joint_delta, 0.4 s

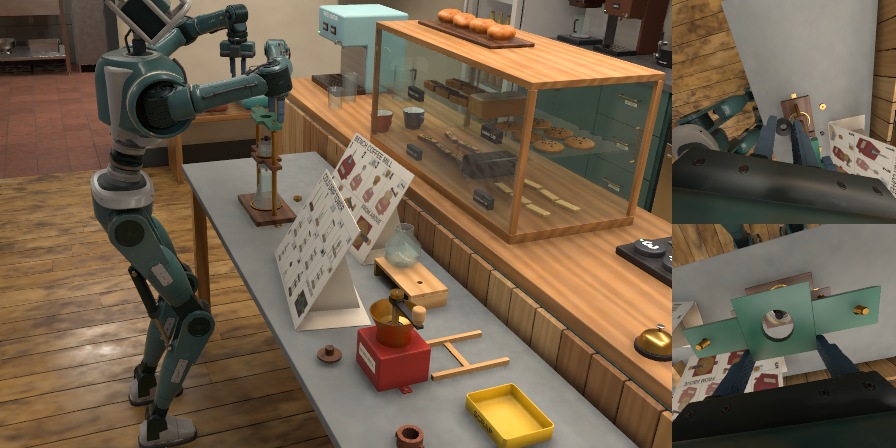R joints 103 15 -90 90 103 -93 -104, 440 -2 330, 0 0 -100, 0 100 0, 83. L joints 110 51 -81 114 -68 107 -49, 372 202 407, 1 0 -100, 89 -45 1, 21. Torso joints 431. Base. Camera -238 -2161 982, 35 84 -42, 93 -37 3

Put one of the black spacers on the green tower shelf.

R490501495505490508502489 L500500500500500500500492 B500500500
